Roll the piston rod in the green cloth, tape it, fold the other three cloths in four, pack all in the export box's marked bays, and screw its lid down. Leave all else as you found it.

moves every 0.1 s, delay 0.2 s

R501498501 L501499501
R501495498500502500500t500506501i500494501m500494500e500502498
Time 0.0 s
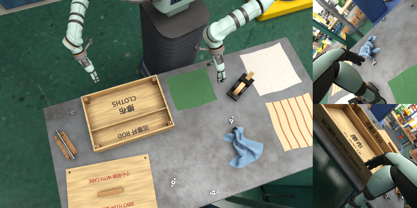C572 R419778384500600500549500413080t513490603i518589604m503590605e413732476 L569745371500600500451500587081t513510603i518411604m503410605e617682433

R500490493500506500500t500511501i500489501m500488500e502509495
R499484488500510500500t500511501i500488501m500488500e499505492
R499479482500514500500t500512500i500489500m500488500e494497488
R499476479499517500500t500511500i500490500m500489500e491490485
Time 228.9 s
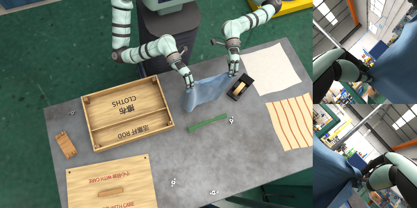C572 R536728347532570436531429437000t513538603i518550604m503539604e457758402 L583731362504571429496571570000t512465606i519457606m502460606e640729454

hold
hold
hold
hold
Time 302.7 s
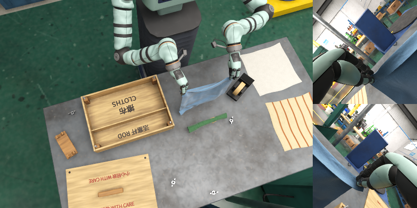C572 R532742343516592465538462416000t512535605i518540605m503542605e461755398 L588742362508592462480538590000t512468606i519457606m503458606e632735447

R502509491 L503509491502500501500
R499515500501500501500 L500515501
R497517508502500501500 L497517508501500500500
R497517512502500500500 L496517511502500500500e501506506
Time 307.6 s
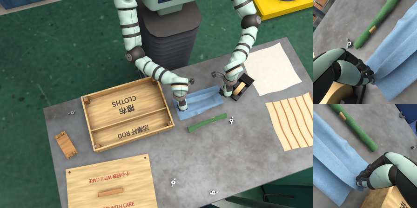C572 R534792345489594533531535412000t512535605i518540605m503542606e477756400 L589792364490594534472465589000t513468606i519456606m503457606e617743439

R501508494504501501500 L502508494504499501500
R501504497 L500505497502500500500
R500501499500500500500 L500501499
hold
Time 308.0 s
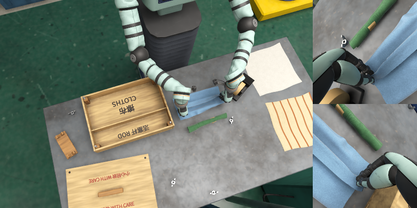C572 R535796342487591540528542414000t512535605i518540605m503542606e481752397 L590796361487591540472458586000t513468606i519456606m503457606e612741435

hold
hold
hold
R500499499 L500500499
R501500497 L501501497
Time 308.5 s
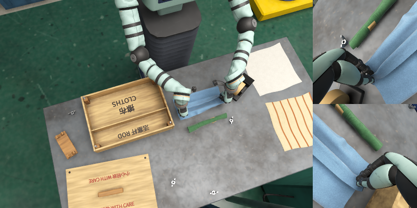C572 R535797342487591540529542414000t512535605i518540605m503542606e481751397 L590796360487591540472458586000t513468606i519456606m503457606e612741434

R502501496 L502501496
R501501496 L501500496
R501500498 L501500498
hold
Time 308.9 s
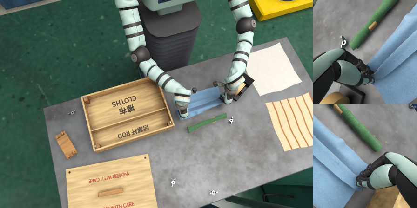C572 R535797340487591540528542414000t512535605i518540605m503542606e482750396 L591797359487591540472458586000t513468606i519456606m503457606e610741433

hold
hold
hold
hold
R500498499499500500500m501496498 L500498499499500500500
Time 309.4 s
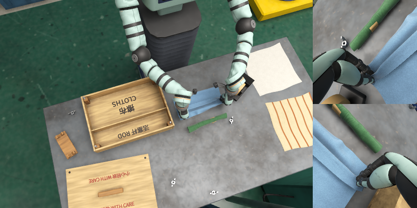C572 R536798340487591540529542414000t512535605i518540605m503542606e483749396 L591798358487591540472458586000t513468606i519456606m503457606e610741433

R501497497498500500500t501506497i499500499m501501499 L501497496498500500500t501491497i498504498m500501498
R501497496498500499500t501495499i500511502m501509500 L501497496497500499500t500503499i499494500m500492499
R501498496497500499500t501486499i501515500m500515500 L501498496497500499500t500511499i499486501m501489499
R501498496497500499500t500485500i500514501m500514500 L501498496497500499500t500513499i499486499m501487499
R501497496497500499500i500509499 L501497496m500490500
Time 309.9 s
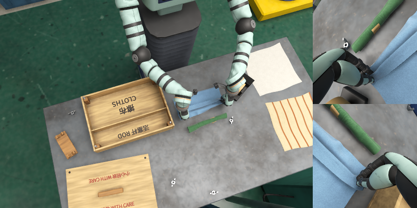C572 R536798338488592538529540413000t513534604i518546606m503547605e483749395 L592797356488592537471461587001t512468605i518454606m503454605e610740432

R501497496497500499500t500495500m500503500 L501497496498500499500t500505500i500496499
R501497496497500499500 L501497496497500499500i500499500m500498500
R501498496498500499500i500501500 L501498496497500499500
R502498496498500499500 L502498496497500499500
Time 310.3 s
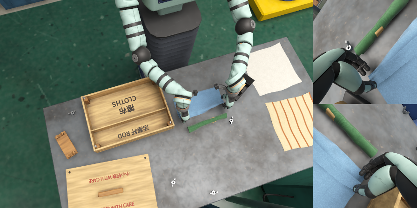C572 R537797335489594533529535411023t513521604i518557605m503558605e483748395 L592797354489593534471464589025t512479605i518442605m503442605e609740432

R501498496497500499500 L502498496497500499500
R501497496497500499500 L502498497497499499500
L500498499
hold
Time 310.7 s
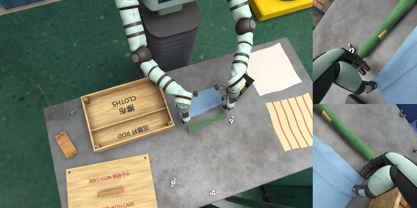C572 R538797333490595530530532410024t513521604i518557605m503558605e483747394 L594797351490595530470469590025t512480605i518442605m504442605e609739431

hold
L500498501
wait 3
R498498504496500499500 L499498503497501499500
R498498506492500498500 L498498505493501498500
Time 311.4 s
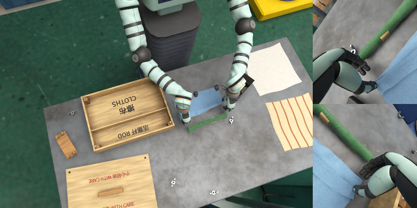C572 R538797332491595529530531410024t513521604i518557605m503558605e483747394 L594797350490595529470469590025t512480605i518442605m504442605e609739431

R498498508489500496500 L496498508488501497500
R498498510486499495500 L496498511485502496500
R497499511484499495500e475518514 L495498511484502496500
R497499511484499495500 L495499511484502496500
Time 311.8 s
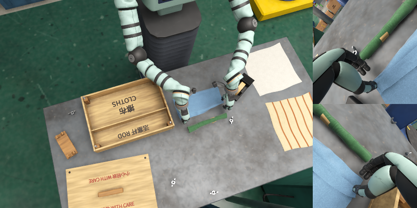C572 R538797334496599513532514406024t513521604i518557605m503558605e475755399 L593797353496599513471486595025t512480605i518442605m504442605e615744439

R497499511485499494500 L495500510484502496500
R498500511485499494500 L496500510484501496500e509512519
R498500510484499495500 L496500510484501496500
R498501510484499495500 L496500509484502496500
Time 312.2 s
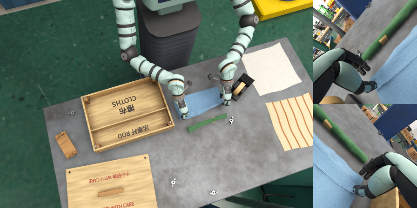C572 R537797338504599490533489406024t513521604i518557605m503558605e465762406 L591797356503599489473512596025t512480605i518442605m504442605e620750449

R498503509486499495500 L496503508486502496500
R498506507489500496500 L497506507489501496500
R499507504494500498500 L498506504494500498500
R500505501 L500505501
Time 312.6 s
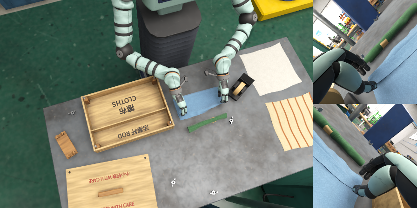C572 R536799341511594469532467411024t513521604i518557605m503558605e459767413 L590799359508595468476533592025t512480605i518442605m504442605e621756457

R500503498 L501503498499500500500
R501500496 L501500496
R502498494 L502499494
R502498492 L502498492
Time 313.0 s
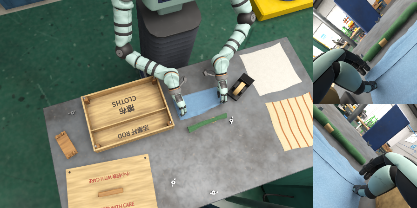C572 R537801340512594468532466412024t513521604i518557605m503558605e459767413 L590800358509594466476535591025t512480605i518442605m504442605e620757457

R502498491 L502498491
R502498491 L503498491
R503498491 L503498492
R503498491 L503498492
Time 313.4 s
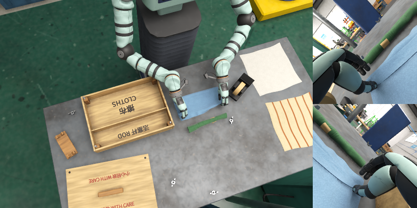C572 R538801336512594468532466412024t513521604i518557605m503558605e462766411 L591801354509594466476535591025t512480605i518442605m504442605e619756454

R502498492 L503498491e499493490
R503498492 L502498491
R503499491e505492490 L503498491
R503498491 L503498491
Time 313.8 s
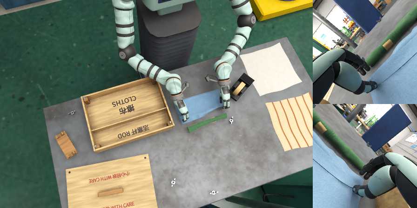C572 R539800332512594468532466412024t513521604i518557605m503558605e464764408 L593800349509594466476535591025t512480605i518442605m504442605e618753450

R502498491 L502498491
R502498492 L502498492
R502498494 L502498495
R502498497 L502498497
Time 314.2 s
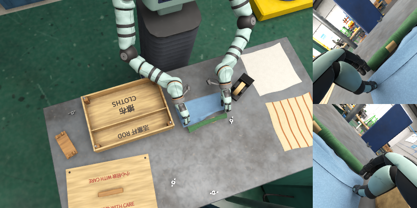C572 R540801327512594468532466412024t513521604i518557605m503558605e466761405 L594800345508594466476535591025t512480605i518442605m504442605e617752447

hold
hold
hold
R500498503501500500500 L498498502502500500500
R500497504503500501500 L496497503503500501500
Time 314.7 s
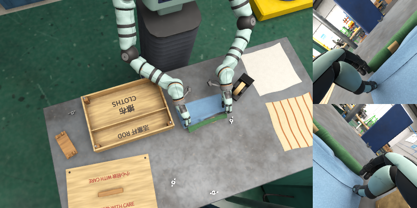C572 R541800326512594468532466412024t513521604i518557605m503558605e467761404 L595800344509594466476535591025t512480605i518442605m504442605e616751446

R501495506505500502500 L494495504504499501500
R502494508506500502500 L494494505506499501500
R502494509506500502500 L493494505507499502500
R502494508506500502500 L493494505507499502500
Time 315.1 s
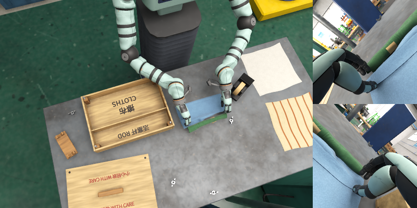C572 R542799329510596474533472410024t513521604i518557605m503558605e468760403 L592799346507596473475528593025t512480605i518442605m504442605e616750445

R501495508506500502500 L492494505506499502500
R501495509506500502500 L493495505506499501500
R501496509505500502500 L494497506505499501500
R500499509504500502500 L494499507504499501500
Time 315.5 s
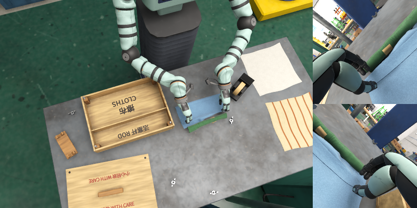C572 R542798332507598482534481408024t513521604i518557605m503558605e469760403 L590798347505598481473519594025t512480605i518442605m504442605e615749443

R499503507 L496503507
R499505506 L498505506
R499507504 L499507503
R499507502 L500507501
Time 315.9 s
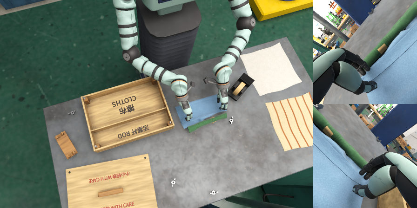C572 R542799335505599487534486407024t513521604i518557605m503558605e469761404 L588799350504599486472515595025t512480605i518442605m504442605e615750444

R500505501 L500505501
R500503500 L499503501
hold
hold
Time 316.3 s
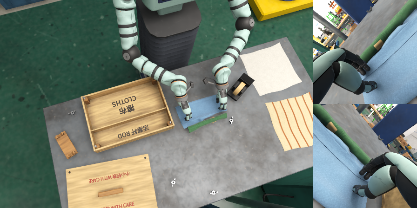C572 R542802336505599487534486407024t513521604i518557605m503558605e470761405 L588802350504599486472515595025t512480605i518442605m504442605e614751444

hold
R499499501 L500499501499500500500t501500500
R499500501499500499500 L500500501498500500500
hold
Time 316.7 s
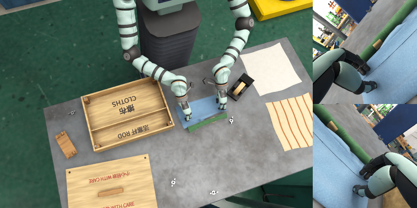C572 R542802336505599487534486407024t513521604i518557605m503558605e470761405 L588802350504599485472515595024t512479605i518442605m504442605e614751444

hold
Lt501500500
hold
Rt499496501i500503500m500503500 Lt501503500i500498500m500497501
R500499502501500501500t499489501i500509500m500509500 L499500502502500500500t501510500i500492500m500492501
R499499503502500501500t500481500i500514500m500514500 L499500503503500501500t501518499i500487500m500486500
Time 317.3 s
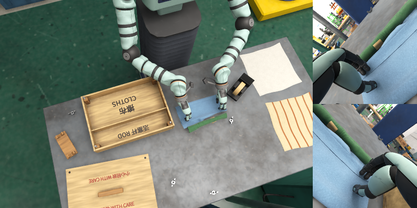C572 R542803336506599486534485407023t513522604i518557605m503558605e469761405 L588802350504599484472516595024t513479604i518442605m504442605e614752445

R499500503502500501500t500473499i500517500m500517500 L499499503503500501500t501526499i500483500m500483500
R498500503502500501500t501469496i500517500m500517500 L499499504503500500500t500531497i500481499m500482499
R498501504503500501500t501473495 L499500504502500500500t500529496i500482499m500485499e501497497
R498501504t501481495 L499500503502500501500t500520495i500492499m500493499
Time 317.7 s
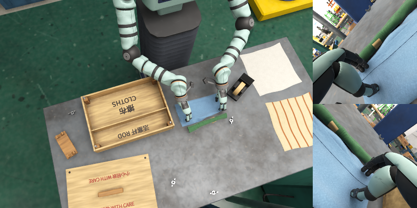C572 R542802337504599489534488407064t512499605i518576606m503576606e470761405 L587802352503599489472511595062t514499604i518425606m504425606e614751444

R499499503501500500500t500491497 L499499503502500501500t500510497m500498500
R498498503501500500500t500498500 L499498504t500501500i500502501
R498498504502500501500t500507503 L499498504501500500500t499489504
R499498504t500513504 L499498504502500500500t499486504
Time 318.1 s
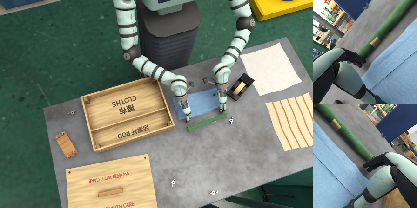C572 R541803338503600492534491407080t513481600i518582605m503582605e469761405 L587803352502600492472509596081t513518600i518417605m504417605e615750444

R499498504501500500500t500513504 L499498504t499488503
R498499504501500500500t500509502 L499499503501500501500t500493501
R498499503t500506501 L499499503t500496501
R499499503501500501500 L499499504501500500500t500497501
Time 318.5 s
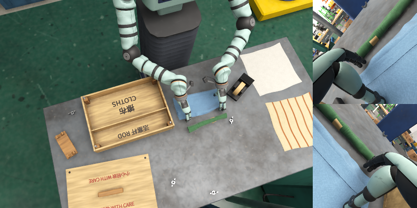C572 R541803339503600494534493406076t513493604i518582605m503582605e469762406 L587803354502600494472507596075t512506604i518418606m504418605e615750444

R499499504t499503501 L499499504t500497501
R499499504501500500500t499503500 L499499504501500500500
R498499504 L499499504
Rt500501500 L499499504t500501500
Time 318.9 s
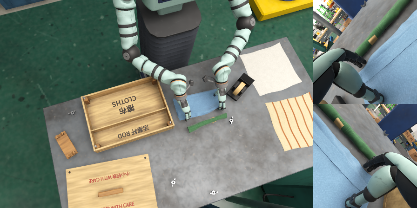C572 R540803341502600495535495406072t513497605i518582605m503582605e469762406 L586803355502600495472505596071t513502605i518418606m504418605e615751445

R499499502t500499500
L499499501
Rt500498500 Lt500502499
hold
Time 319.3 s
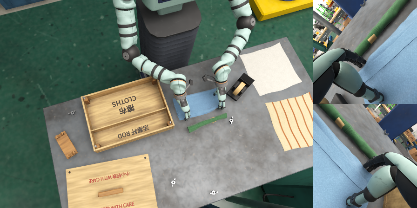C572 R540803341502600496534496406070t512498605i518582605m503582605e469762406 L586803356501600496472504596072t512502605i518418606m504418605e616751445

R500498501t500501500i500498500m500498500 Lt500500499i500501499m500503500
R500496502500500500500t500508500i500492500m500492500 L499496502t500493500i500507500m500509500
R499494503t500510500i500488500m500488500 L499494503t500488500i500510499m500512500
R498491503t500510500i500489500m500488500e498498497 L499491503t500487500i500512500m500512500
R498489504t500509500i500489500m500488500e497498497 L499489504t500488500i500511500m500512500
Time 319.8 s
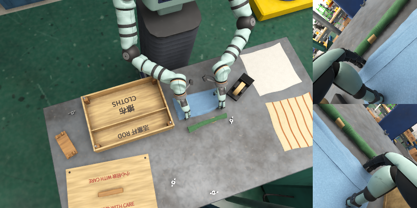C572 R540802342502600496534496406063t512502605i518577606m503578606e469763407 L586802356501600496472504596065t512500604i518422605m504423605e616751445

R498490506t500509500i500488500m500488500 L498490505t500488500i500513500m500512500
R498493508500501500500t500509500i500495500m500495500 L498493507t500499500i500501500m500501500
R497495510t500508500i500494500m500494500 L498495509t501495500i500503500m500501500
R497497512500501500500t500502499i500496499m500497499 L498497509t500499500i500504500m500503500
